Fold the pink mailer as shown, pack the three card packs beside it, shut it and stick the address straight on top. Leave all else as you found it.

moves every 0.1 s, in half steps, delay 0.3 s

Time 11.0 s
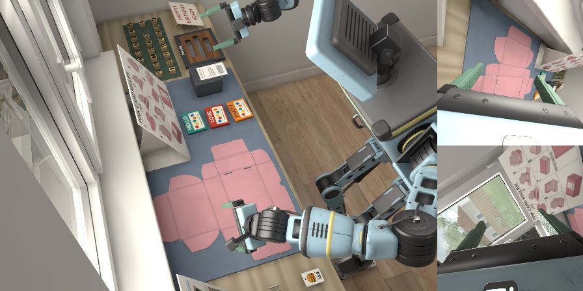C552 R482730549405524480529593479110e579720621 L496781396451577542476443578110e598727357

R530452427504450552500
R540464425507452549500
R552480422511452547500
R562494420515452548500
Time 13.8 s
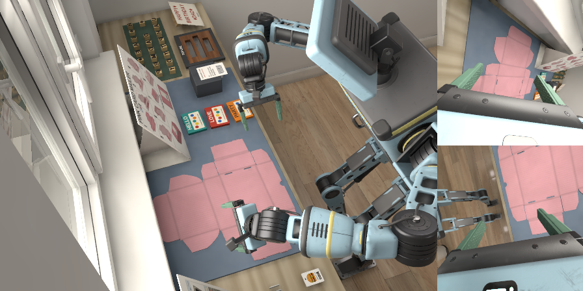C552 R526787495518591463404507473110e529759589 L496781396451577541476443578110e598726357

R489504509510498509500
R492504506507498506500
hold
hold
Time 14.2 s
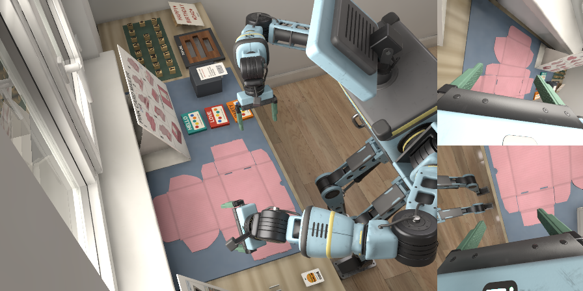C552 R522790497509596475404501471110e527757586 L496781396451577541476443578110e598726357

hold
R516522455500500500496 L500524500500500500460
R529544408e465518421 L500546500
R533554387 L499556498
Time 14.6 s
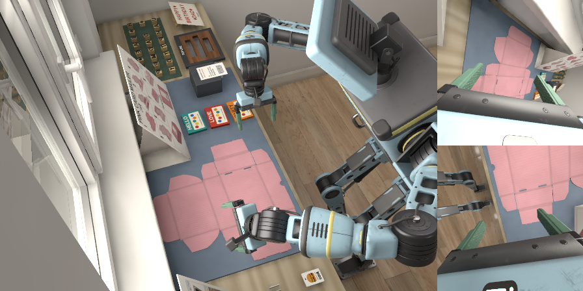C552 R521790498507597477405500470110e527756585 L496781396451577541476443578110e598726357

R534552389 L501554497
R536552392 L501552502
R534550399 L501550502
R521532435 L500530500
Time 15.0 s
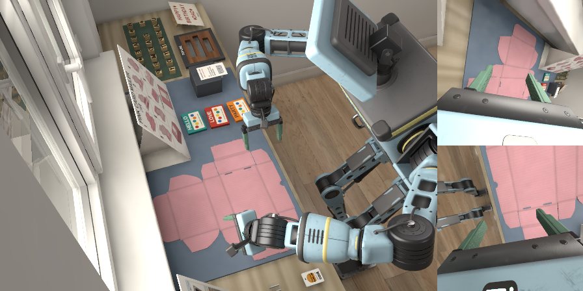C552 R527799479508597477405500470106e521760570 L496790396451577542476443578070e597730357

hold
hold
hold
R500500500
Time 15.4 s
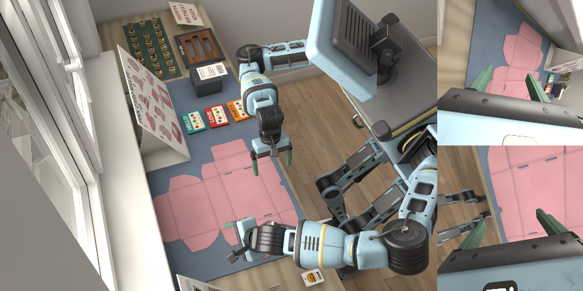C552 R533808462507597478405500470106e518766550 L496799396451577542476442578070e595735356

hold
R497520499501500497504 L503502503505498502520
R493556494501500493500 L505506507513496505500
R492578492502500490500 L508510510518496508500
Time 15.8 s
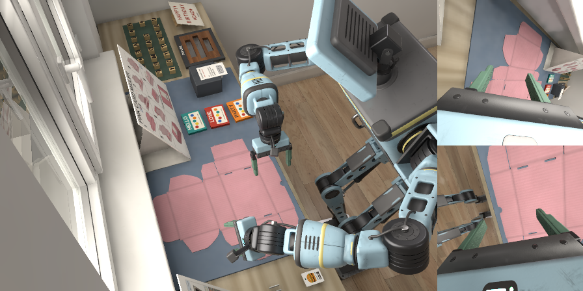C552 R532808462507597477405500470106e518766551 L496798396451577542476442578070e595735356

R493578494503502492500 L508510510522496511500
R497564497 L509508511522496511500
R500548500499500498500e505516502 L508508510522496511500
R501530502e503508503 L508506510522496511500
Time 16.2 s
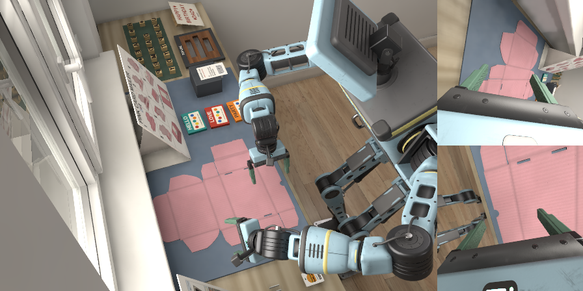C552 R531820461512597479405506470110e520771550 L498800398447570548477434571090e598738354

R498512501 L510508509521496509500
R510510504 L510510509519496509500
R533508512 L508510510520496511500
R560508519 L508508510522496511500
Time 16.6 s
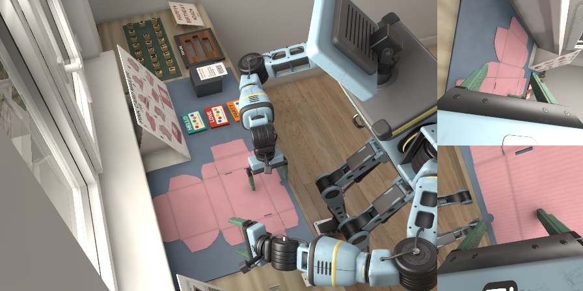C552 R531828461513597478405506471110e521775550 L500801400440557557481421559090e603747350

R575510523501500497500 L510506509522496511500
R575512523499500503500 L510506509522496511500
R567516522498500510500 L510508509521496509500
R550514516498500510500 L507506506516496507500
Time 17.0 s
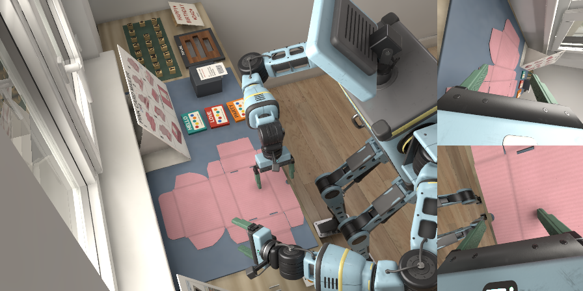C552 R538828463511597477404504471110e521776551 L502804402435543563485412545090e609757348

R527510508 L503502501
hold
R505506502
hold
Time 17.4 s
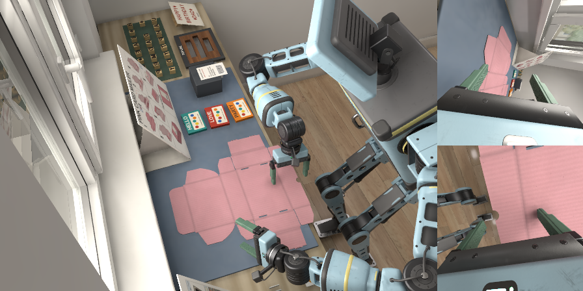C552 R549830467502597474404494471110e522779553 L504805404431531565489406533090e614767348

R497514499499502509480
R489524494493504531500
R486528493490504539474
R491524495490502534500 L500500500501500502500
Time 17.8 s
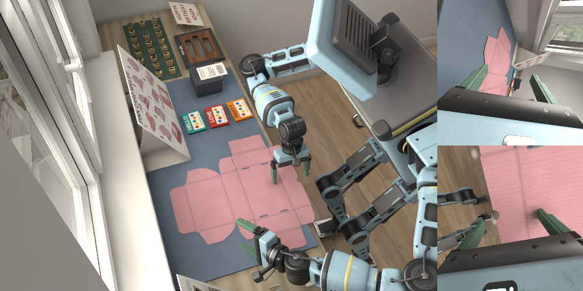C552 R550830467501597474404494471110e522779553 L504805403431531565490406533090e614768348

R492524497493502529500e505516487
R490522498494500526500
R490516498496500512494
R495508498502500490500
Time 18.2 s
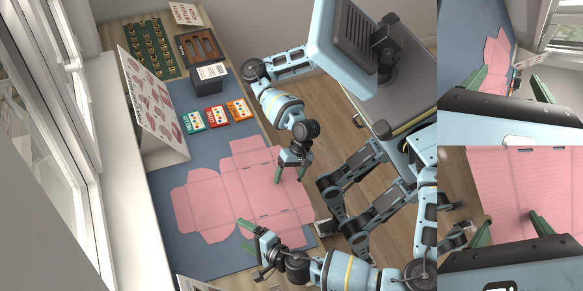C552 R547833465472590467410463476079e523782550 L504805404431530566490406533090e614768348

R500504500509500470493
R498500501512500460500
R494500500514500451491
R494498500516500446500
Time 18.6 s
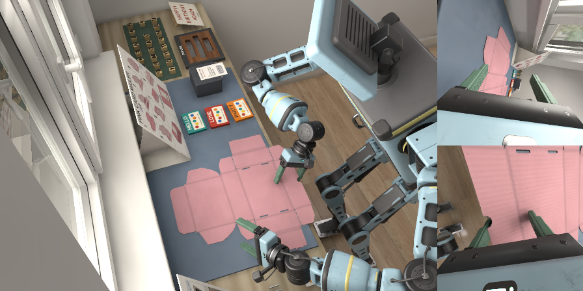C552 R546833465467588466413457476073e524783549 L504805404431530566490406533090e614768348

R491500499516500444488
R488500498515502448500
R486500497512502452490
R486498497513500453500
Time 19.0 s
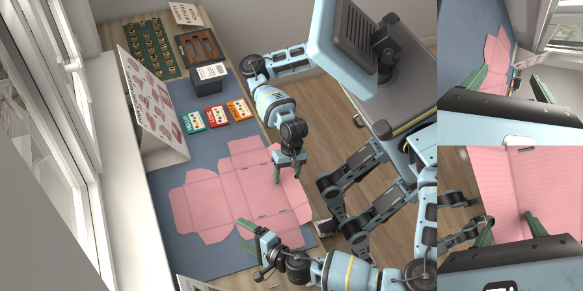C552 R545830465497597474404490474058e522779552 L504805404431530565490406533090e614768348

R486500497512500452490
R488498496512500452490
R488502498515500453490
R487502499513500453490
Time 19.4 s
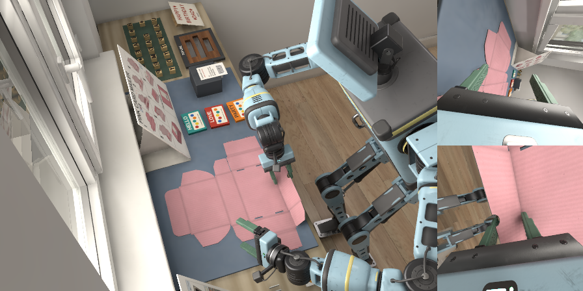C552 R543827464529594483406524475044e522778551 L504805404431530566490406533090e614768348

R493502499512500452490
R496498500514500449500
R497494499515500446500
R495492498515500446500
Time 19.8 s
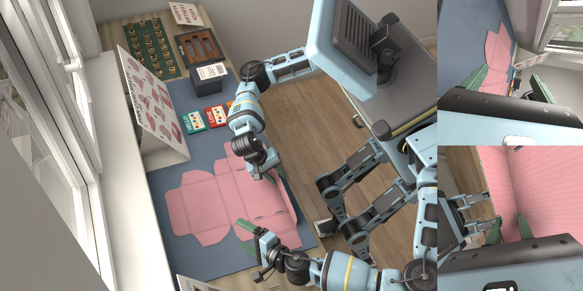C552 R540826463559580490420556478025e522780545 L503805403431530566490406533090e614768348

R490496498510500468490
R482508494499500507490
R482514494495500515492
R486510497502500490493
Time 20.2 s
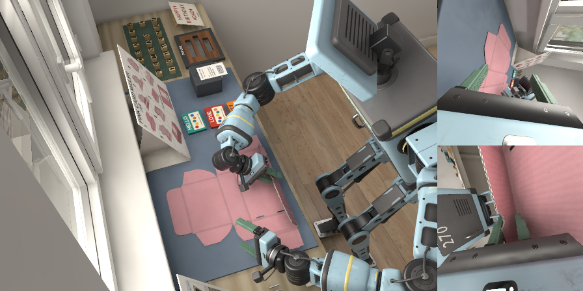C552 R538825463584554497446583485020e525785535 L503805403431530565490406533090e614768348

R493506499506500478494
R497504499505500485500
hold
hold
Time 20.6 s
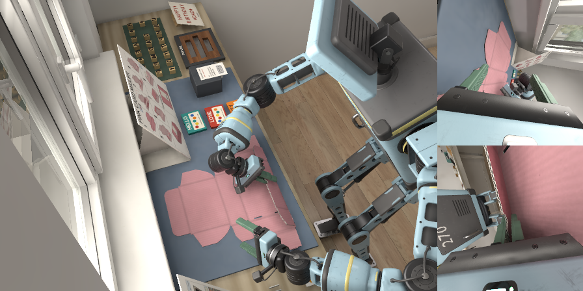C552 R535826462583555497445582485008e526784531 L504805404431530566490406533090e614768348

hold
hold
R503502501
hold
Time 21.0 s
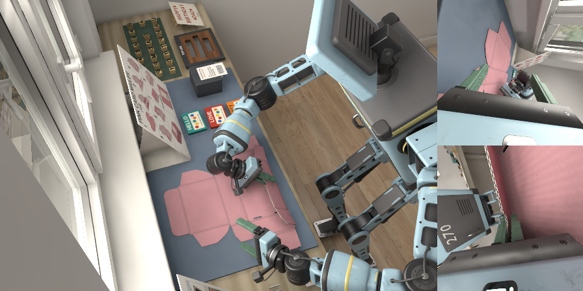C552 R535826462585553497447584486007e526785529 L504805404431530566490406533090e614768348

hold
R505500502495500515500
R508496503490500534500
R510492504489500546500
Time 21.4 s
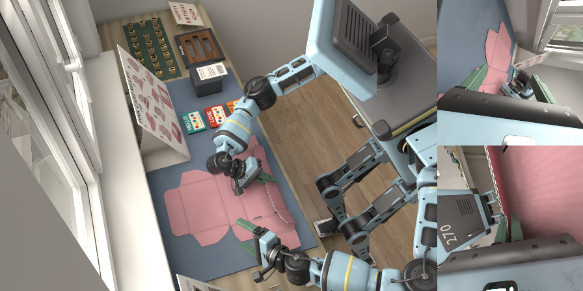C552 R535826462585553497447584486007e526785529 L504805404431530566490406533090e614768348

R510492502486500551500e481466558
R510492502484500554495
R510492502484500556500
R512494504484500556500
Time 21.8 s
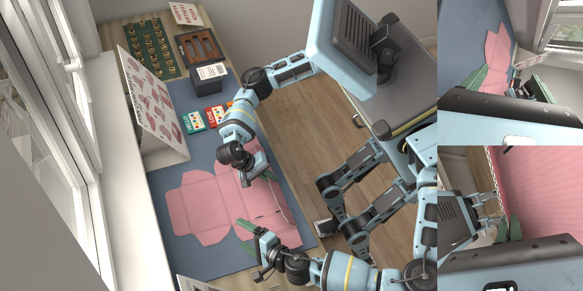C552 R536825462567574493426564481004e524782538 L504805404431530566490406533090e614768348

R514494503484498556500
R512496504486498555500
R512492504486498551500
R507462501490498534500
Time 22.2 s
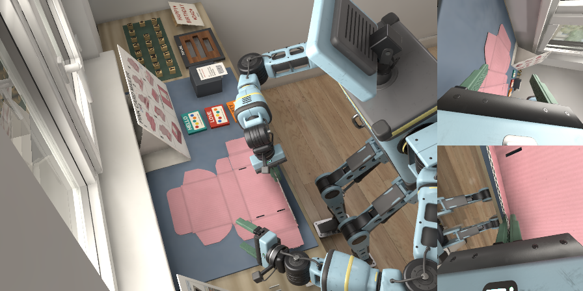C552 R539824463529594483406525475003e521775549 L504805403431530566490406533090e614768348

R504430500496500517500
R504414500
R507414501
R512414504
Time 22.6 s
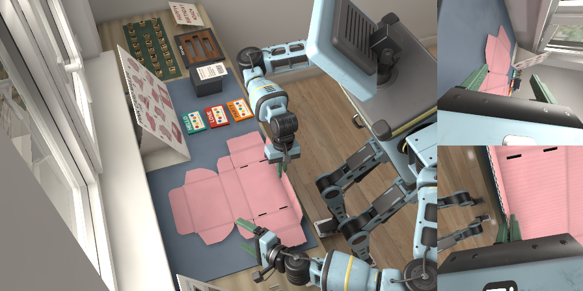C552 R541818464499597475404492474003e519770551 L504805404431530566490406533090e614768348

R515416505501498497500e494448492 L497504503502502499500
R514416503500500496500e496446495 L485524511512508502500
R512422504500500496500 L472544522523514503500
R507452501 L469546539525518503500
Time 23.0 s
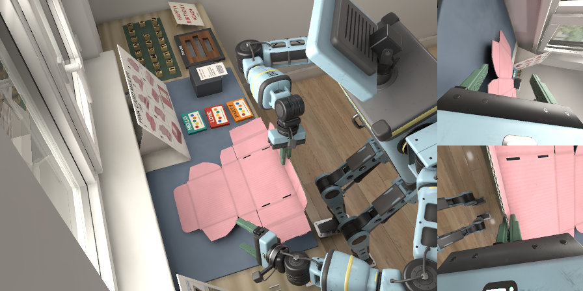C552 R543799464498597475404491474003e518760550 L503805404431530566490406533090e614768348

R502484499 L470534553520520501500
L474516567510522498500
L476508577503520497500
L477502581501516497500
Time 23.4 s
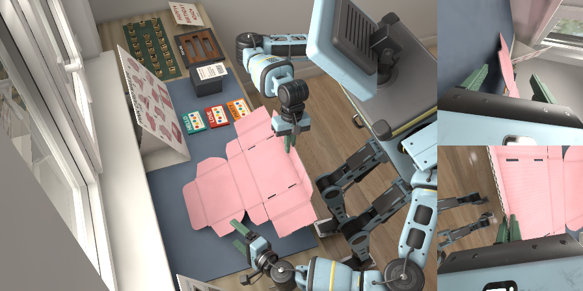C552 R546786465500597475404493474003e517750548 L498813410439518577495402519090e607780355

R500508500 L479500576500512500490e453500532
R496540500499500503500 L483496544500508506500
R493576499498500505500 L488490512500504515500
R490594498498500505500 L491490495501502519500
